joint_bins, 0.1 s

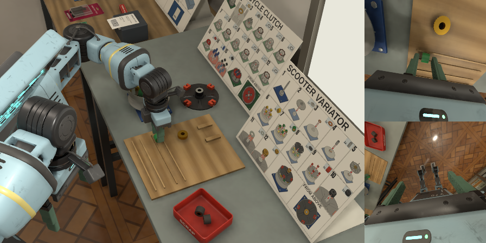R joints 158 15 -81 93 -50 104 -94, 365 -20 1204, 0 0 -100, 0 -100 0, 110. L joints -42 79 69 125 86 -91 68, 329 485 876, 0 1 -100, 69 -73 0, 32. Torso joints 375. Base. Camera 750 -457 1946, -24 67 -70, 94 34 0

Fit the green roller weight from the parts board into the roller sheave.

128 128 128 128 128 128 128 255 128 128 128 128 128 128 128 0 128 128 128 128
